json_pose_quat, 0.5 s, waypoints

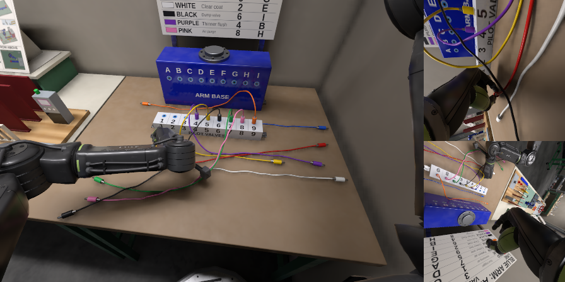R 634 -162 474, 80 -2 -60, -39 75 -54, 15, tips 15 26 124, 15 68 125, 6 44 74, -10 40 66, -21 39 60. L 509 112 13, 23 68 -69, -95 31 -1, 0, tips 4 -39 121, 18 -54 123, 7 -45 63, -10 -42 56, -22 -42 51. Base. Head -8 49. Camera 100 -12 504, 65 -9 -75, -14 -99 0
{"right": {"position": [0.634, -0.162, 0.474], "rotation": [0.417, -0.315, 0.836, -0.167], "gripper": 0.015, "thumb": [0.015, 0.026, 0.124], "index": [0.015, 0.068, 0.125], "middle": [0.006, 0.044, 0.074], "ring": [-0.010, 0.040, 0.066], "little": [-0.021, 0.039, 0.060]}, "left": {"position": [0.509, 0.112, 0.013], "rotation": [0.319, -0.544, 0.742, 0.226], "gripper": 0.000, "thumb": [0.004, -0.039, 0.121], "index": [0.018, -0.054, 0.123], "middle": [0.007, -0.045, 0.063], "ring": [-0.010, -0.042, 0.056], "little": [-0.022, -0.042, 0.051]}, "base": [0.000, 0.000, 0.000], "head": [-0.140, 0.847]}

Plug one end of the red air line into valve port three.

{"right": {"position": [0.634, -0.161, 0.475], "rotation": [0.417, -0.316, 0.836, -0.167], "gripper": 0.014, "thumb": [0.016, 0.026, 0.124], "index": [0.015, 0.067, 0.125], "ring": [-0.010, 0.041, 0.066]}, "left": {"position": [0.509, 0.114, 0.011], "rotation": [0.316, -0.543, 0.744, 0.227], "thumb": [0.015, -0.045, 0.119], "index": [0.019, -0.048, 0.120], "middle": [0.007, -0.044, 0.066], "ring": [-0.010, -0.042, 0.057], "little": [-0.022, -0.041, 0.053]}}
